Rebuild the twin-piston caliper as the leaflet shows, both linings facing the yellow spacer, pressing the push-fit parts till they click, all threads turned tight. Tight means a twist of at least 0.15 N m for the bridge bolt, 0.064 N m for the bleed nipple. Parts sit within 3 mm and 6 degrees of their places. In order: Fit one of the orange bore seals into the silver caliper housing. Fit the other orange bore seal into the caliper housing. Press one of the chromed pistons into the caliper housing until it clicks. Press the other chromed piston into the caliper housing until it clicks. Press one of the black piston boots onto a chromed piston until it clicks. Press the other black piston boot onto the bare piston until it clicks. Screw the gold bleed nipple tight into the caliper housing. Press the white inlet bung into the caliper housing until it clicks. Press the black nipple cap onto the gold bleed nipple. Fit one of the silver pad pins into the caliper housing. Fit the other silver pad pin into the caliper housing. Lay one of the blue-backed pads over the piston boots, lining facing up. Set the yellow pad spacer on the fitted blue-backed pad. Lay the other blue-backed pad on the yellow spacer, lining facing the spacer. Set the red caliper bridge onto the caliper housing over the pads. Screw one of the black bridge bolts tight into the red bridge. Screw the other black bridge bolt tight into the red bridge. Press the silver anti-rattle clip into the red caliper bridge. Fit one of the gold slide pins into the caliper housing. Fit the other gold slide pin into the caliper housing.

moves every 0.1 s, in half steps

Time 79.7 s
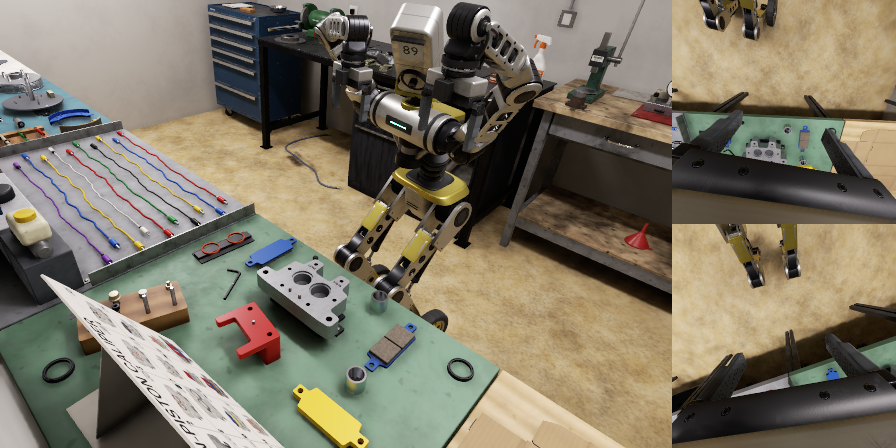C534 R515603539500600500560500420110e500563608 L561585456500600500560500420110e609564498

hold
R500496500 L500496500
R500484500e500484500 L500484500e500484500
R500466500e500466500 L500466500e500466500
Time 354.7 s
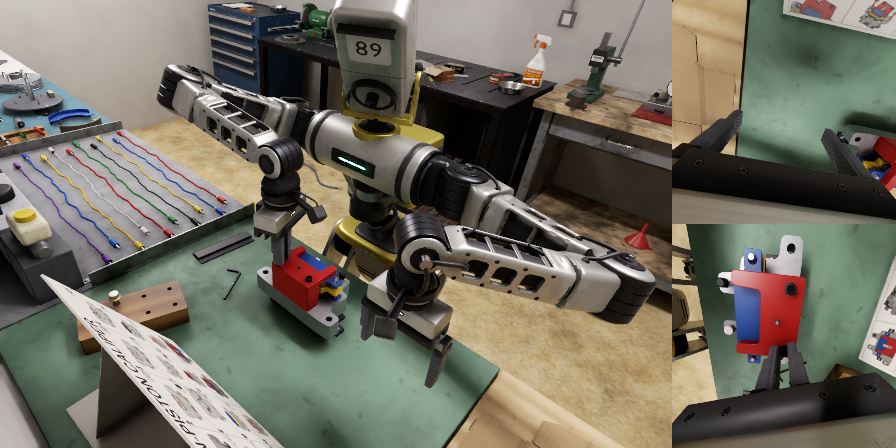C534 R481635413500600500450500413012e429569461 L531634356501600500427500568110e601596361

R500500500500610500500
R500500500500612500500
R500500500500612500500
R500500500500610500500e519466508
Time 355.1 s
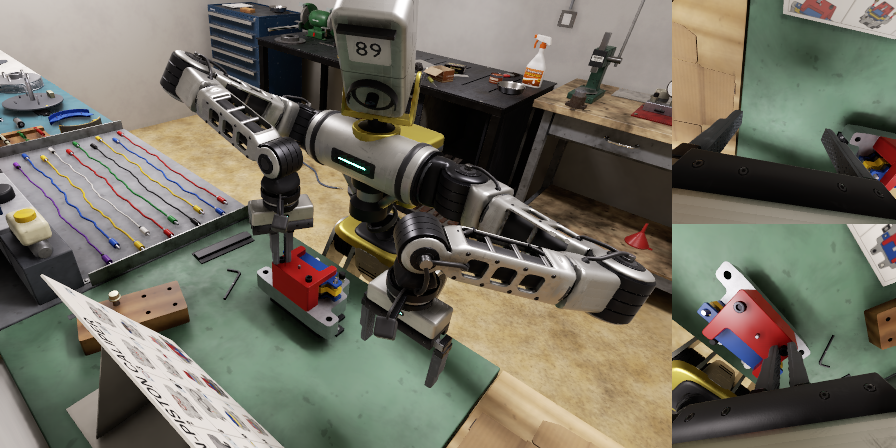C534 R481635413500600500403500478012e432563463 L531634356501600500427500568110e601597361

R498500501500610500500
R498500501500610500500
R498500501501610502500
R500500500501610502500e531462506
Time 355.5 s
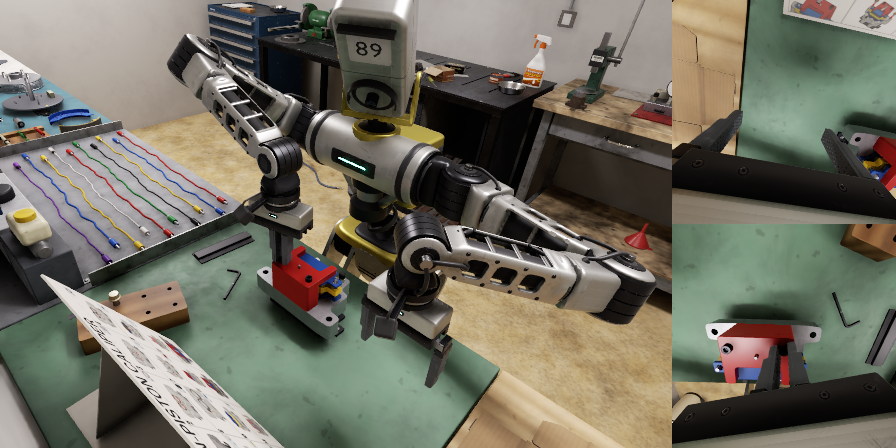C534 R481635413500600500417500555012e436556464 L531634356501600500427500568110e601596361

R498500501501610502500
R498500501500610500500
R498500501500610500500
R498498501501610502500
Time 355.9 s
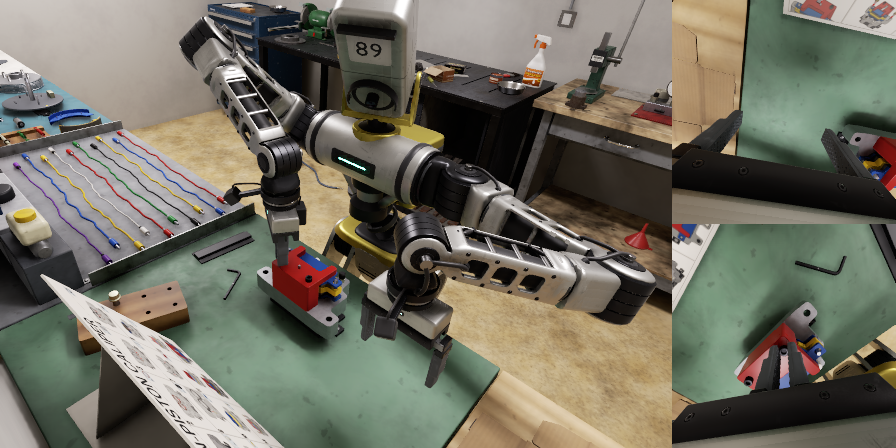C534 R481635413501600500483500599012e443548466 L531634356501600500427500568110e601597361

R498498501501610502500
R498498501500610500500
R498498501500602500500
R498498501501566502500
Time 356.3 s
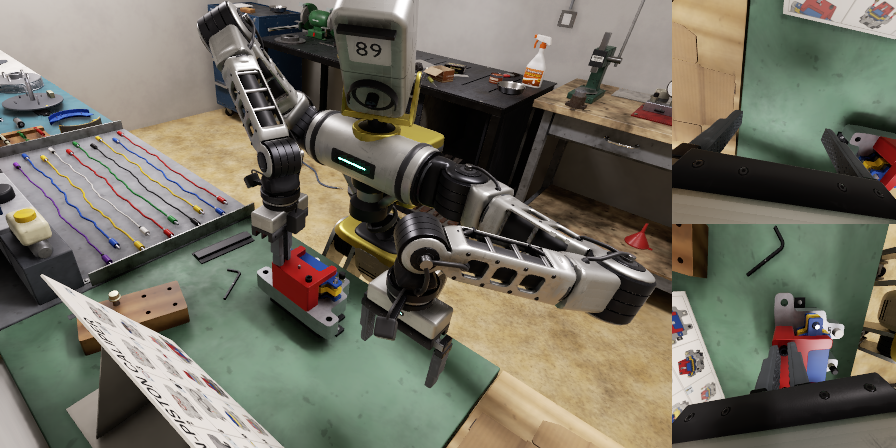C534 R481635413500600500559500581012e452541467 L531634356501600500427500568110e601597361

hold
hold
hold
R498498501500498500510
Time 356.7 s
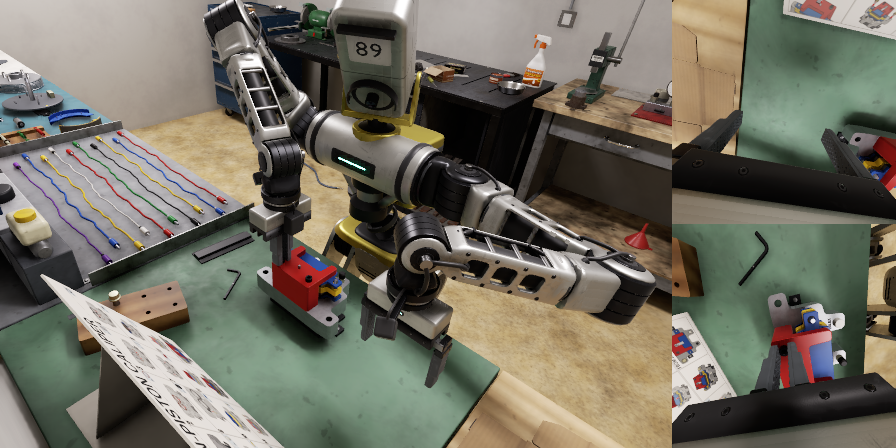C534 R481635413500600500568500574012e453540467 L531634356501600500427500568110e601597361

hold
hold
hold
R502500499500476500500
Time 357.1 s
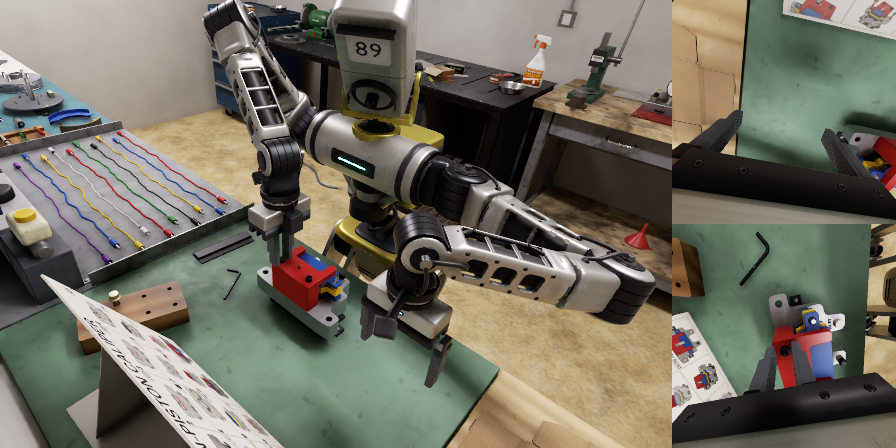C534 R481635413500600500567500574022e453540467 L531634356501600500427500568110e601597361

R502500499500432500500
R500500500500400500500
R500502500500390500500
R500502500500390500500
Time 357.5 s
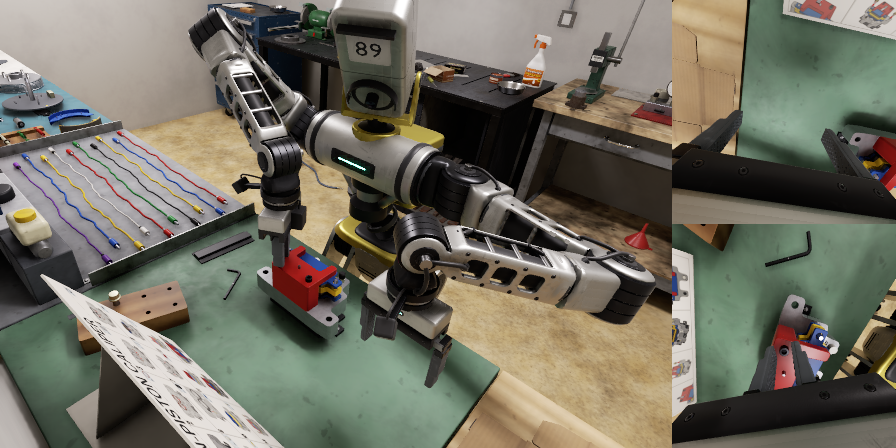C534 R481635413500600500510500599022e445546466 L531634356501600500427500568110e601597361

R500500500500390500500
R500498500500388500500e469530494
R500500500500388500500
R500500500500390500500
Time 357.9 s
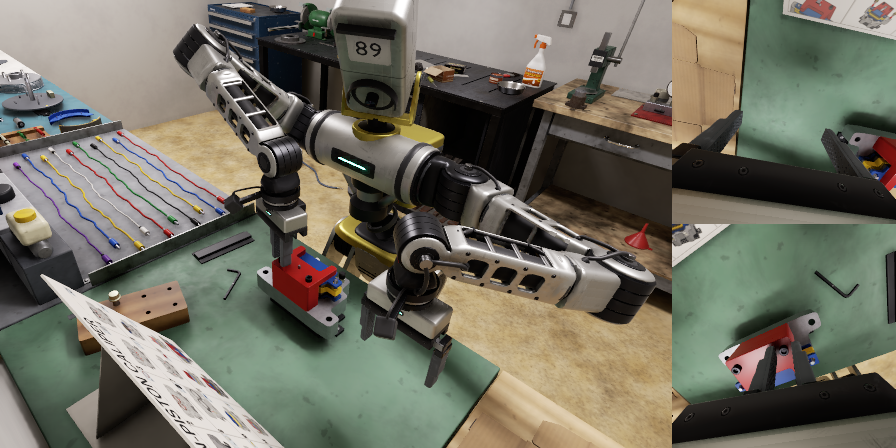C534 R481635413500600500434500575022e438553465 L531634356500600500427500568110e601596361

R500500500500390500500
R500500500500390500500
R500500500500390500500
R500500500500388500500e484528494
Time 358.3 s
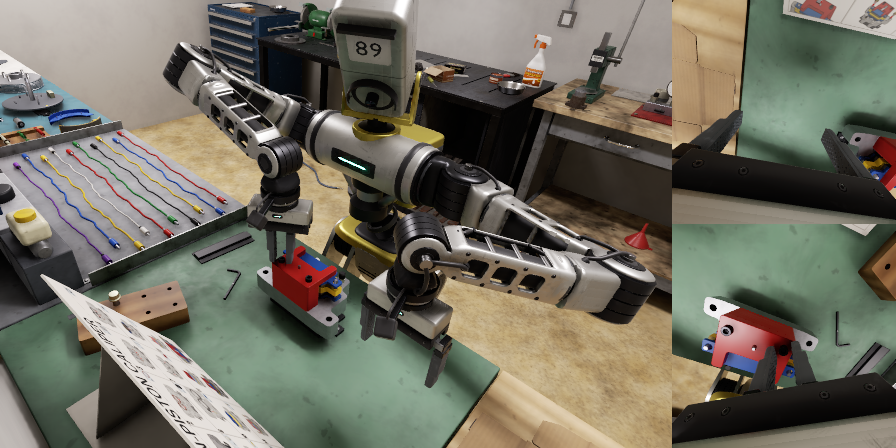C534 R481635413500600500400500503022e432561463 L531634356501600500427500568110e601596361

R500500500500388500500
R500500500500390500500
R500502500500390500500
R500502500500388500500e488524495
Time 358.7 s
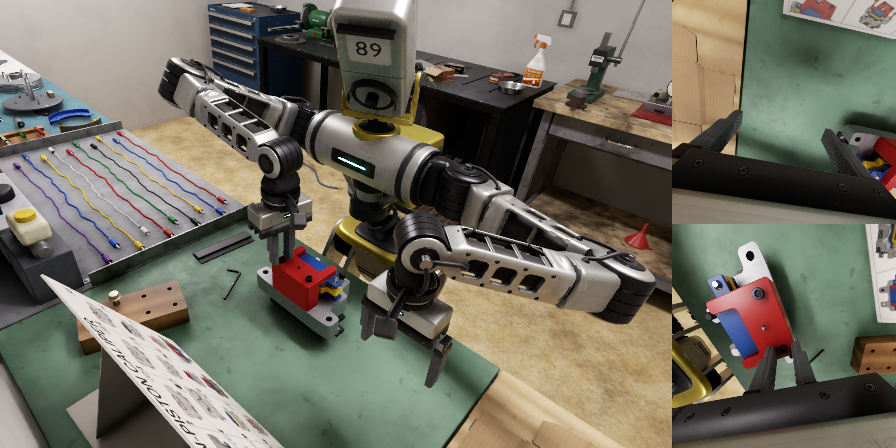C534 R481635413500600500430500429022e429567462 L531634356501600500427500568110e601596361

R500500500500388500500
R500500500500390500500
R500500500500390500500
R500500500500388500500
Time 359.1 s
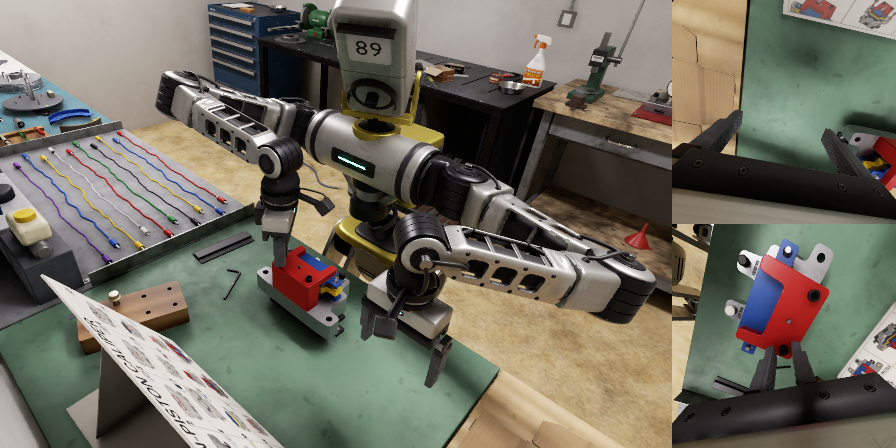C534 R481635413500600500504500400022e427573461 L531634356501600500427500568110e601596361

R500500500502388499500e495520495
R500500500502390499500
R502500499500390500500
R500500500500390500500
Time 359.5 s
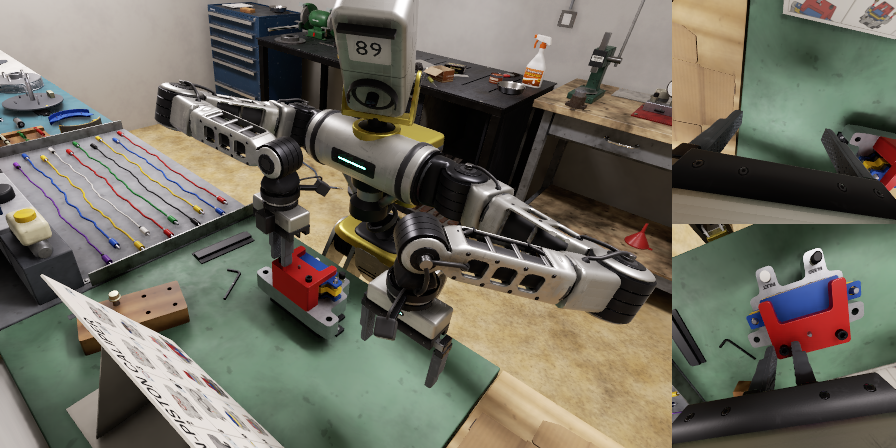C534 R481635413500600500569500427022e426578459 L531634356501600500427500568110e601596361

R500500500500388500500
R500500500500414500500e498512499
R500500500500458500500
R500500500500488500500
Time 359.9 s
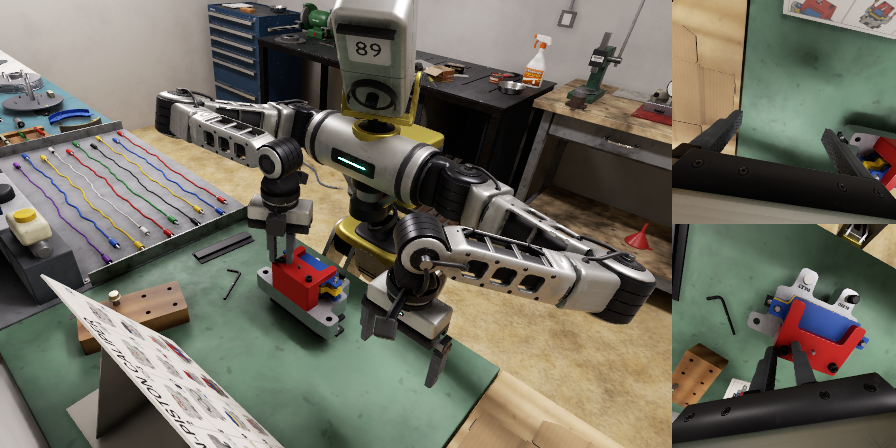C534 R481635413500600500599500489022e425581459 L531634356501600500427500568110e601597361

hold
hold
R500500500500502500478
hold
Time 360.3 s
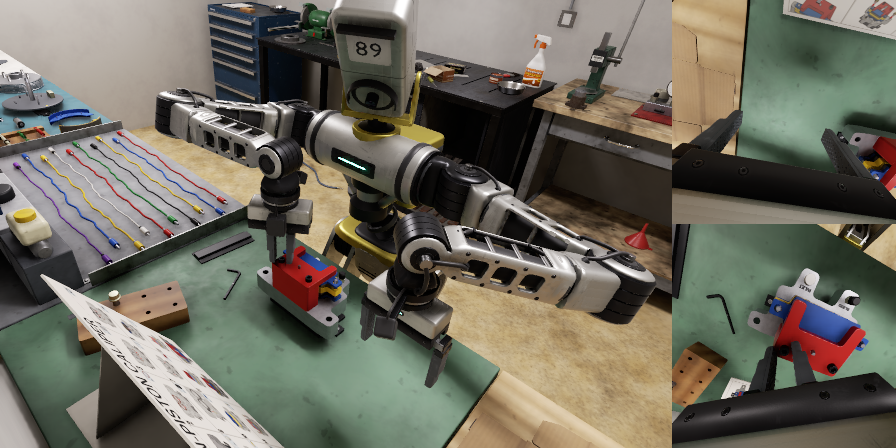C534 R481635413500600500599500489017e425581459 L531634356501600500427500568110e601596361

hold
hold
R498500501500506500500
R498500501500544500500
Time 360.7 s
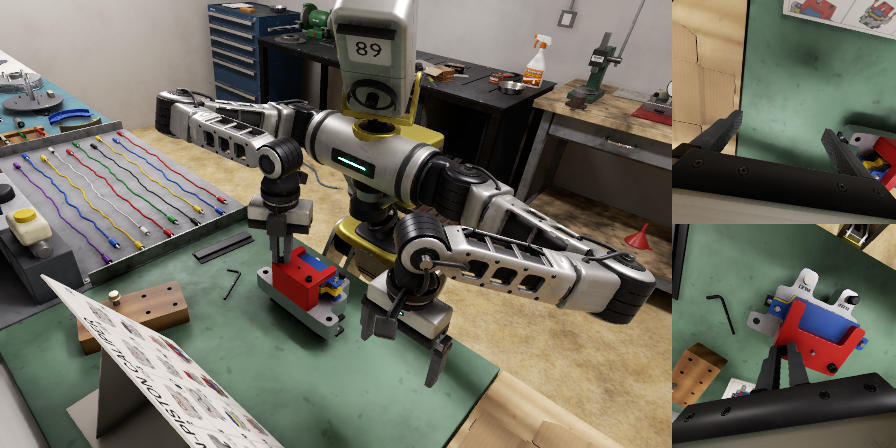C534 R481635413500600500599500487012e425581459 L531634356501600500427500568110e601596361

R498500501501584502500
R500500500501604502500
R500500500500610500500e505474505
R500500500500610500500
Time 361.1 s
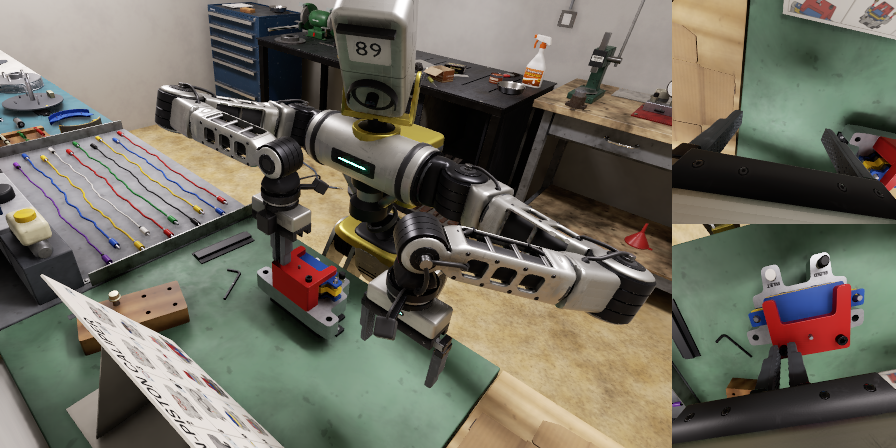C534 R481635413500600500568500427012e426577460 L531634356501600500427500568110e601596361

R498500501500608500500
R498500501500608500500
R498500501500608500500e510472506
R500500500500608500500
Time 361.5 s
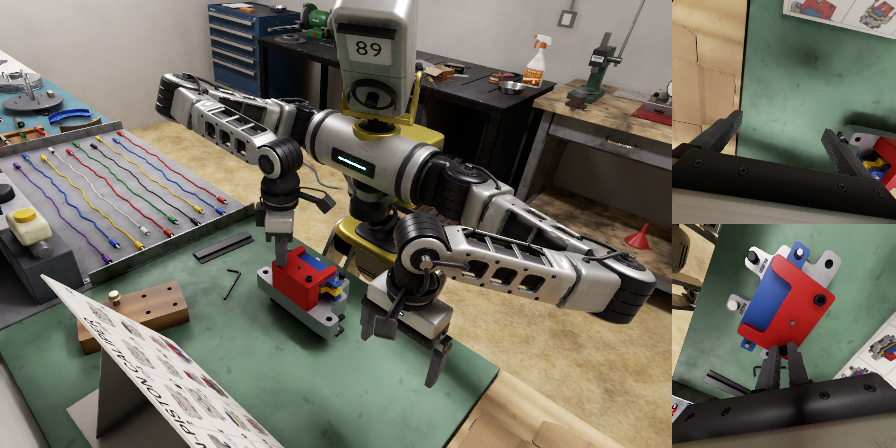C534 R481635413500600500495500400012e427572461 L531634356501600500427500568110e601596361

R500500500500608500500
R500500500500608500500
R500500500500608500500e514468507
R498500501500608500500
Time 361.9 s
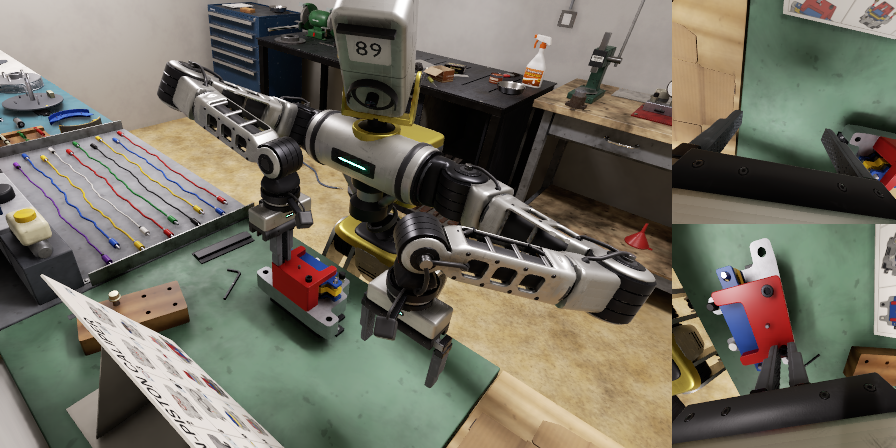C534 R481635413500600500425500434012e429566462 L531634356501600500427500568110e601596361

R498500501500608500500
R498500501500608500500
R500500500500608500500
R500498500502608499500e522466505
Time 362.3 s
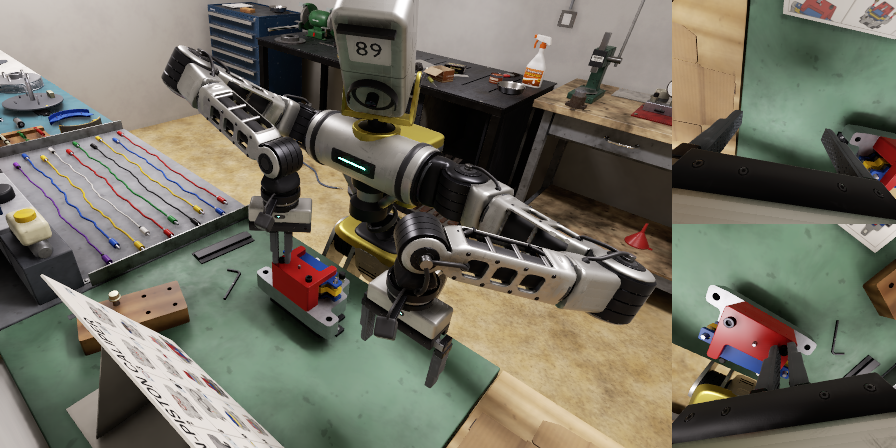C534 R481635413500600500400500508012e432561463 L531634356501600500427500568110e601596361

R500498500502610499500
R498498501501610502500
R498498501501608502500
R498498501501608502500
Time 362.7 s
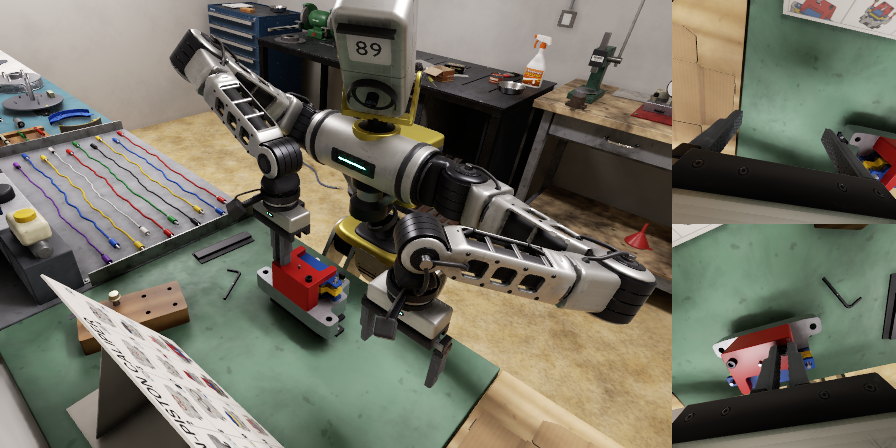C534 R481635413500600500430500571012e438554464 L531634356501600500427500568110e601596361

R498498501501608502500
R500498500500610500500e539462508
R500498500500602500500
R500498500500564500500
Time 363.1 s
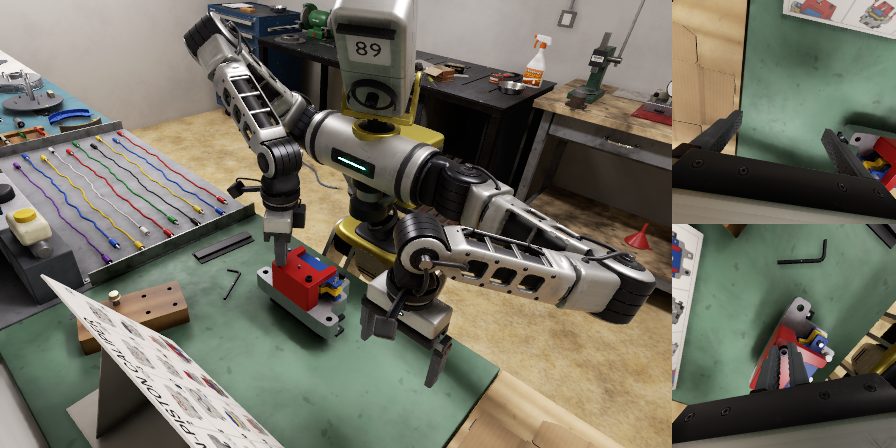C534 R481635413500600500509500600012e445546466 L531634356501600500427500568110e601597361

R500498500500524500500
hold
hold
R500500500500518500500
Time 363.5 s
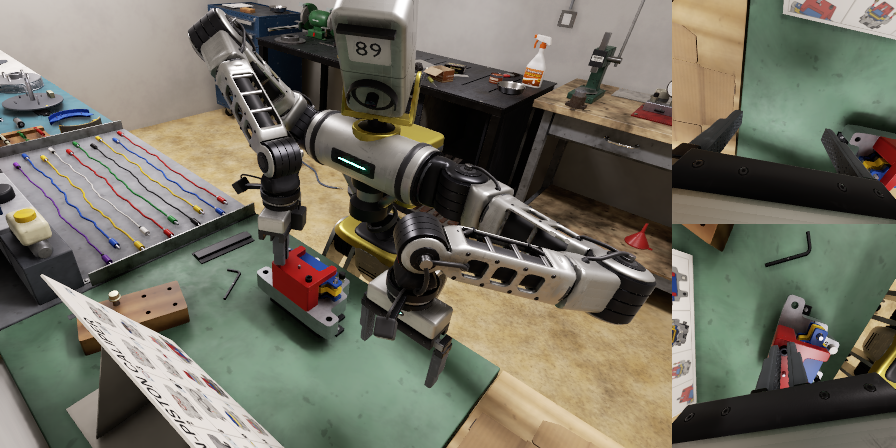C534 R481635413500600500521500598011e446545466 L531634356501600500427500568110e601596361

R500500500500534500500
R500500500500526500500
hold
R500500500500504500500
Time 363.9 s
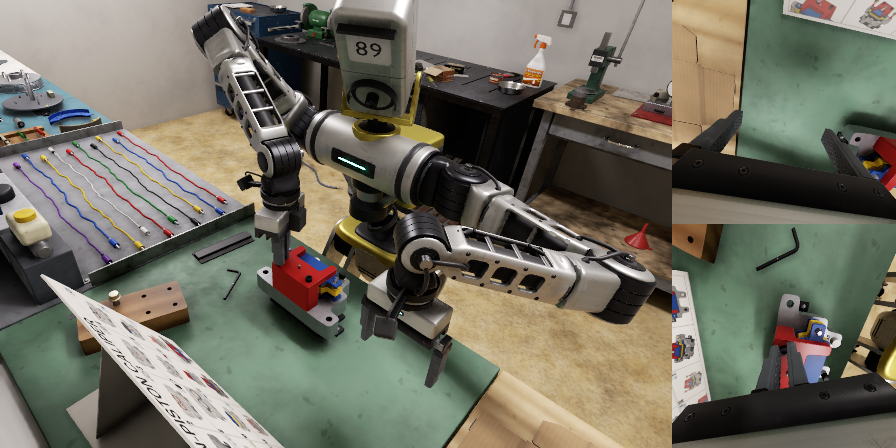C534 R481635413500600500535500594011e448544466 L531634356501600500427500568110e601596361

hold
R500500500500502500511
hold
hold
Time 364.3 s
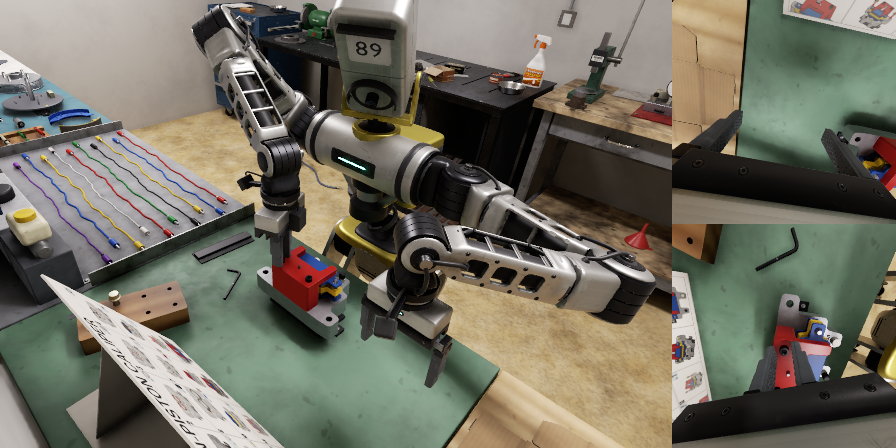C534 R481635413500600500536500593022e448544466 L531634356501600500427500568110e601596361

hold
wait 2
R496482499500502500500
R485464498500508500500
R458468497500518500500
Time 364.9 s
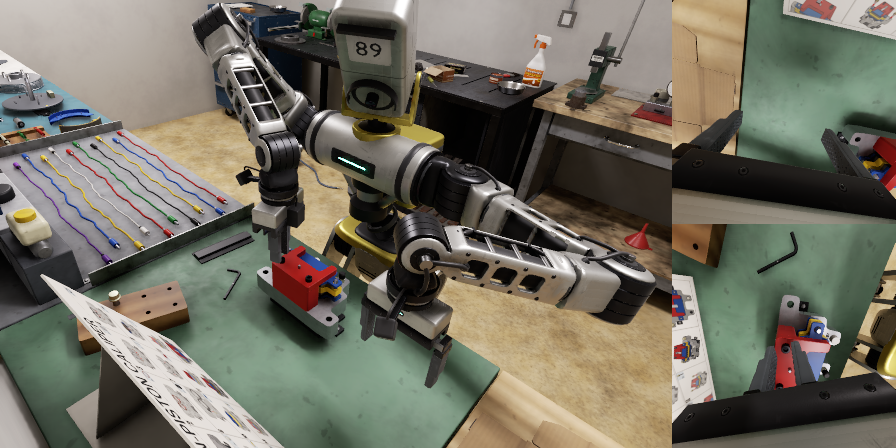C534 R480632413500600500538500593022e448543469 L531634356501600500427500568110e601596361

R428486494500526500500
R407504491500532500500
R397516492500536500500
R395524493500538500500
